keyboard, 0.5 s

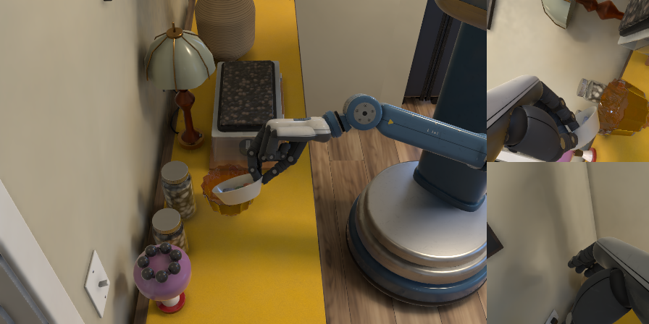R -46 585 1308, -73 66 -17, -23 0 97, 136, tips 21 -15 175, 30 148 177, 6 149 178, -18 150 173, -40 147 146. L 12 927 821, -50 73 -47, 87 40 -30, 0, tips 20 -58 176, 33 -75 177, 6 -76 178, -15 -61 79, -31 -59 72. Camera 1972, -3 73 68, 100 4 0

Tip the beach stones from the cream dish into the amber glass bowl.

L> a13 r1 w5 k11 e6 l7
